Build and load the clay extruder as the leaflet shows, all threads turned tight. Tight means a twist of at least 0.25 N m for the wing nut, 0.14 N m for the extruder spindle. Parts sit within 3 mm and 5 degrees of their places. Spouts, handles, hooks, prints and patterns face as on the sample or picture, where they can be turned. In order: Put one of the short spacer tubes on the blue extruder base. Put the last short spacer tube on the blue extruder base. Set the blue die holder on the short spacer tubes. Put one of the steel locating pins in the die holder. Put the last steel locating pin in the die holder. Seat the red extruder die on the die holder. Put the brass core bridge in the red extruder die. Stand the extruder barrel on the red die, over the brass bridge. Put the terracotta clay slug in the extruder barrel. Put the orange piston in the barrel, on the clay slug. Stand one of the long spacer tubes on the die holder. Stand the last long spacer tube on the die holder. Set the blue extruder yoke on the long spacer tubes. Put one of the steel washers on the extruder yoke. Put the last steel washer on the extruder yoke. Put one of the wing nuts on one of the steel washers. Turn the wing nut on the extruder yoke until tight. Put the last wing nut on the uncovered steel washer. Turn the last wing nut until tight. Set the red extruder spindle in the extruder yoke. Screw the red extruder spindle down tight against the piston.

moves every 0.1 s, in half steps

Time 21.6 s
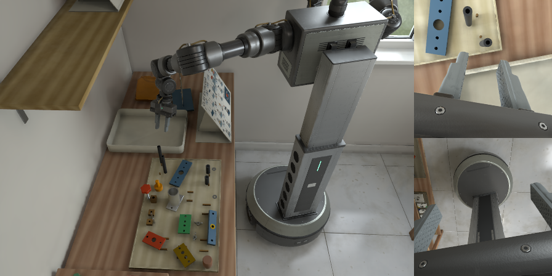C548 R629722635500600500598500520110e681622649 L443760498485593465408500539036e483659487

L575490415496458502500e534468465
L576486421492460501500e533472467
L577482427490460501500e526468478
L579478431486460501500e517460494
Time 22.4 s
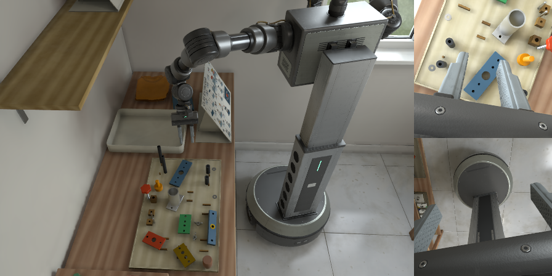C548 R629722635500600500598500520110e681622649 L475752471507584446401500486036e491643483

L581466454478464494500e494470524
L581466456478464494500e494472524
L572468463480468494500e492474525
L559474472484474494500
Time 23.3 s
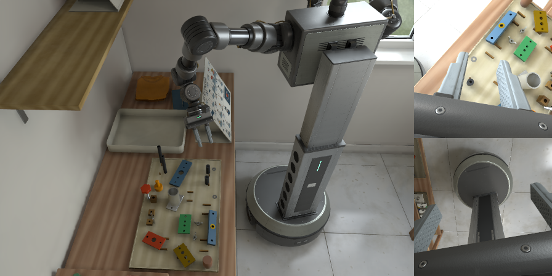C548 R629722635500600500598500520110e681622649 L493743461528573438409500459036e490636488

hold
R500506500e500506500 L500506500e498506502
R500516500e500516500 L500516500e498518502
R500528500e500528500 L500528500e500530502
R500538500e500538500 L500538500e500540500
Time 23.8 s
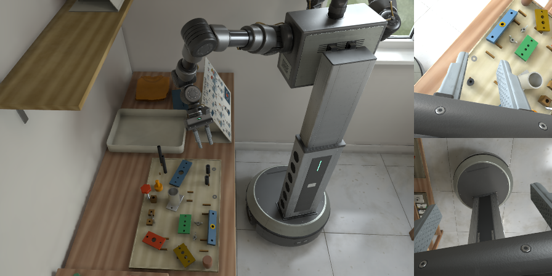C548 R629725635500600500598500520110e681625649 L493747461528573438409500459036e489639488

R500550500e498548502 L500550500e496550502
R502556500e498552504 L500556500e494554501
R502552500e498550502 L502552500e496552502
R500544500e500544500 L500544500e500546500
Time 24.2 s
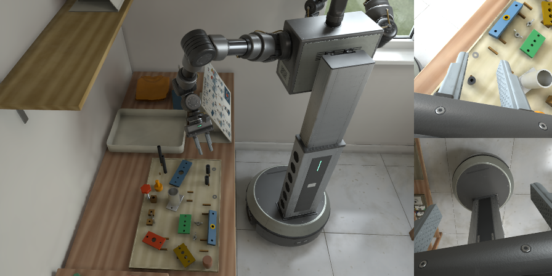C548 R629735635500600500598500520110e681635650 L493757461528573438409500459036e488650489

R500542500e500544500 L500542500e500544500
R500544500e500546500 L500544500e500546500
R500546500e500546500 L502544500e500546500
R500544500e500544498 L500542500e500544500
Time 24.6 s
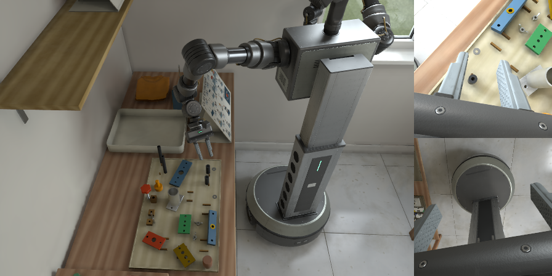C548 R629744635500600500598500520110e681644650 L493766461528573438409500459036e488659489

R500544500e500544500 L500542500e500544500
R502544500e500544500 L500544498e498546500
R502542500e500542500 L502544498e500544500
R500542500e500542500 L500542500e500544502
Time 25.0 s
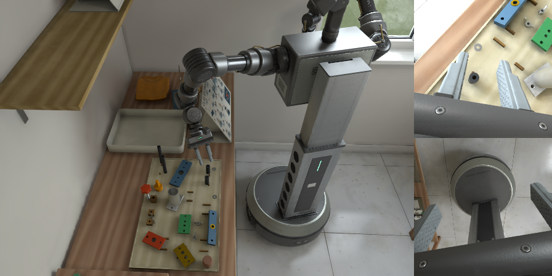C548 R629753635500600500598500520110e681653650 L493775461528573438409500459036e488667489

R500540500e500542498 L500540500e500542500
R500540500e500542498 L500540500e500542500
R500544500e500544500 L500542500e500544500
R500544498e500544500 L500544500e500544500
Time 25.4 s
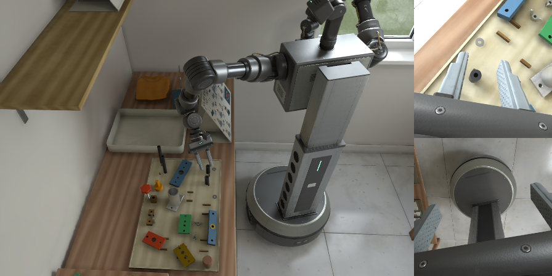C548 R629762635500600500598500520110e681662650 L493783461528573438409500459036e489676489

R502544500e500544500 L500544500e500544500
R502538500e502540498 L502540500e502542500
R500528500e505532494 L502528500e506532499
R500516500e505520494 L502516500e506520499
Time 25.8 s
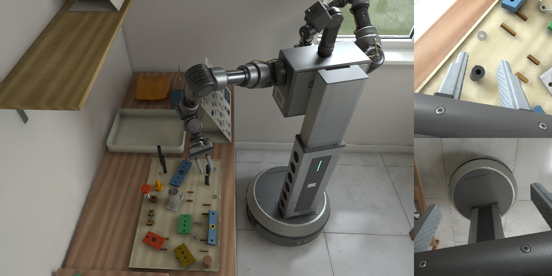C548 R629769635500600500598500520110e681670650 L493791461528573438409500459036e489684489

hold
hold
R500502500
hold
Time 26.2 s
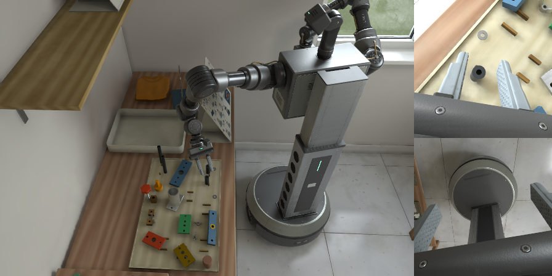C548 R629770635500600500598500520110e682670649 L493792461528573438409500459036e490684488

hold
L500512500500498500500
L500524498
L500536498
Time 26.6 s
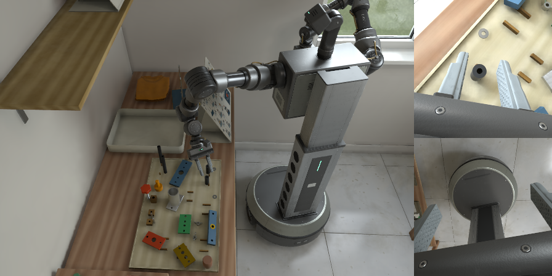C548 R629770635500600500598500520110e681671649 L493794461528573438409500458036e488686489

L500542496
L500546498
L500544500
L500532500
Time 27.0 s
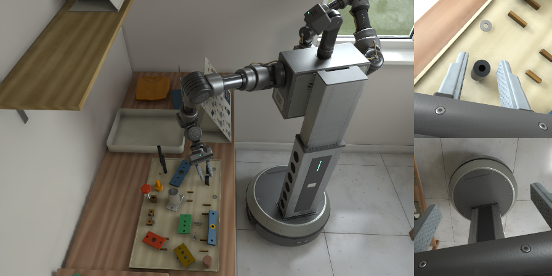C548 R629770635500600500598500520110e681671649 L493803461528573438409500458036e484693490

L500520500
L500510500
hold
hold
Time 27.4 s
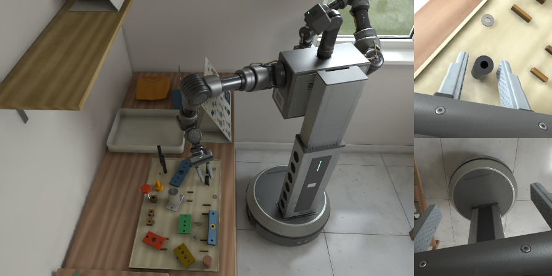C548 R629770635500600500598500520110e681671649 L493805461528573438409500458036e483696491

hold
L500500500500500500497
L500500500500500500497
L500500500500500500497
hold
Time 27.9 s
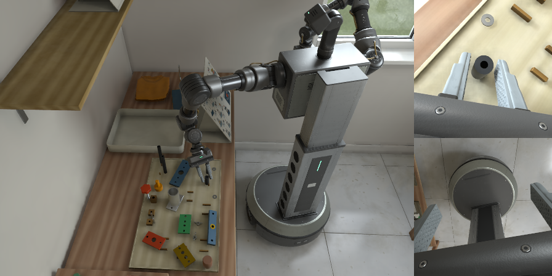C548 R629770635500600500598500520110e681671649 L493805461528573438409500458031e483696491

L502500500500500500497
hold
L500500500500500500497
hold
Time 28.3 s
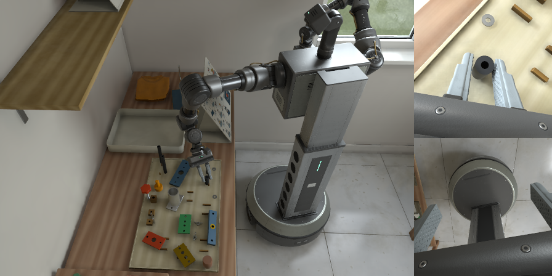C548 R629770635500600500598500520110e681671649 L493805461528573438409500458025e483696491

L500500500500500500497
hold
L502500500500500500497
hold
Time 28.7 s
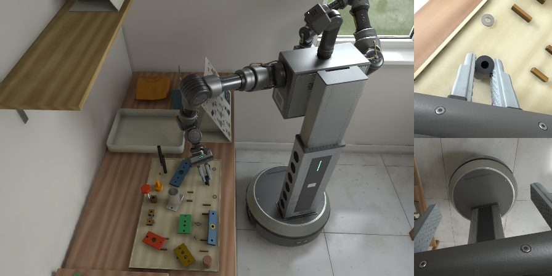C548 R629770635500600500598500520110e681671649 L493806461528573438409500458019e483696491

L500500500500500500497
hold
L500500500500500500497
L500500500500500500497
L500500500500500500497
L500500500500500500497
L500500500500500500497
L500496500500500500497
L500482500500500500497
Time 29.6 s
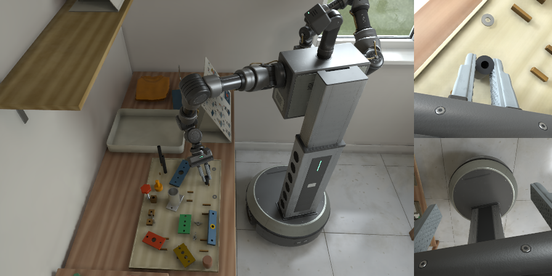C548 R629770635500600500598500520110e681671649 L493805461529573438409500458018e483696491

L500464500500500500497e517474488
L499446510502504496497e526458484
L496436522507508493497
L493440531513516487497
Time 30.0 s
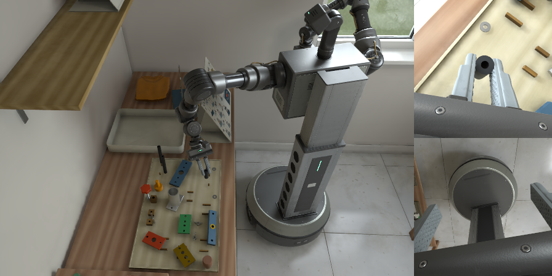C548 R629770635500600500598500520110e681671649 L492794464529574439408504462018e487688489

L492450537520524482497
L490462541522530480497
L490466541522530482497e514452517
L490470543524530482497e514452521
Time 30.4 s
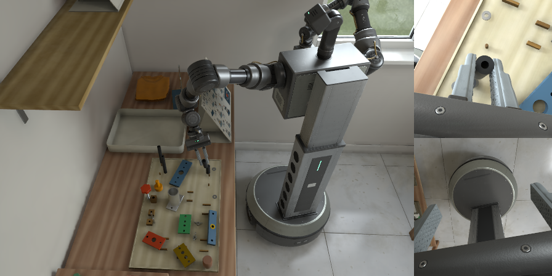C548 R629770635500600500598500520110e681671649 L490786472527579445404521482018e492679490

L490470545524530482497e517458514
L487472547526530482497
L487472547524530484497
L487476547523530486497
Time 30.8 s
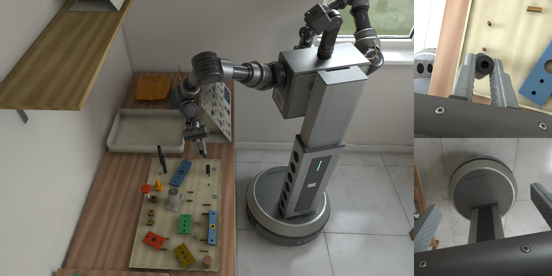C548 R629770635500600500598500520110e681671649 L488781481526585453406533508018e495671492

L489476547525532486497
L489476549525532488497
L489476549525532490497
L487478549525532490497
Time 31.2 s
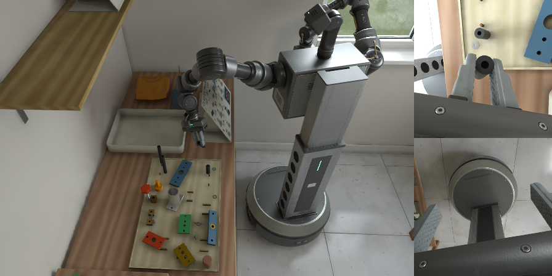C548 R629770635500600500598500520110e681671649 L486776491523590463413536534018e499667491

L487480549525532490497e518496482
L487480549525532492497e518502478
L487480549525532494497
L487480549525534494497
